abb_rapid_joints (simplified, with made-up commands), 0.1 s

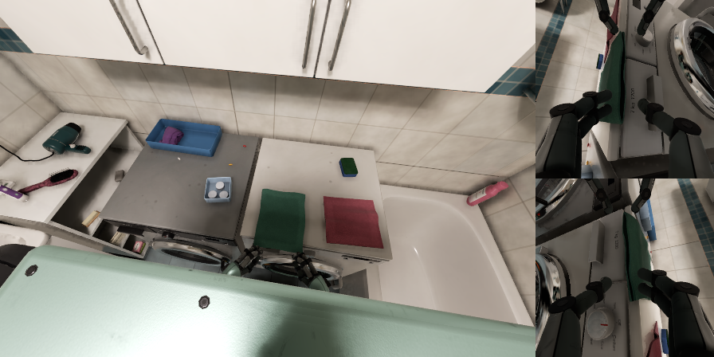R joints -36 -2 80 116 -45 -127, 270 -78 850, 72 64 -28, 36 1 93, 35, tips 0 -27 145, 12 25 147, -12 26 147. L joints -36 -2 79 116 -45 -128, 269 73 850, 73 -63 -28, -36 0 -93, 35, tips 0 27 146, 12 -25 146, -12 -25 147. Torso joints 893. Base. Head 9 57. Camera 119 10 1641, 53 8 -84, 15 -99 0
T_ROB_R: MoveAbsJ [-36.0,-1.5,79.7,115.6,-45.3,-126.8], v10, fine, tool0;
T_ROB_R: g_MoveTo 35.2;
T_ROB_R: Set_thumb [0.0,-26.6,145.5];
T_ROB_R: Set_index [11.5,25.4,146.6];
T_ROB_R: Set_middle [-11.5,25.9,146.5];
T_ROB_L: MoveAbsJ [-36.0,-2.4,79.1,116.3,-45.4,-128.0], v10, fine, tool0;
T_ROB_L: g_MoveTo 35.1;
T_ROB_L: Set_thumb [0.0,26.9,145.5];
T_ROB_L: Set_index [11.5,-25.2,146.2];
T_ROB_L: Set_middle [-11.5,-25.4,146.9];
Set_torso [892.6];
Set_base [0.0,0.0,0.0];
Set_head [8.6,57.3];

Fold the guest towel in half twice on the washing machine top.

T_ROB_R: MoveAbsJ [-35.4,-1.3,79.5,115.4,-45.4,-126.5], v30, fine, tool0;
T_ROB_R: g_MoveTo 35.7;
T_ROB_R: Set_thumb [0.0,-25.8,145.5];
T_ROB_R: Set_index [11.5,25.4,146.4];
T_ROB_R: Set_middle [-11.5,25.7,147.3];
T_ROB_L: MoveAbsJ [-35.4,-2.2,78.9,116.0,-45.5,-127.7], v30, fine, tool0;
T_ROB_L: g_MoveTo 35.5;
T_ROB_L: Set_thumb [0.0,26.0,145.0];
T_ROB_L: Set_index [11.5,-25.6,146.3];
T_ROB_L: Set_middle [-11.5,-25.3,146.6];
Set_base [0.1,0.1,0.0];
Set_head [8.4,57.3];
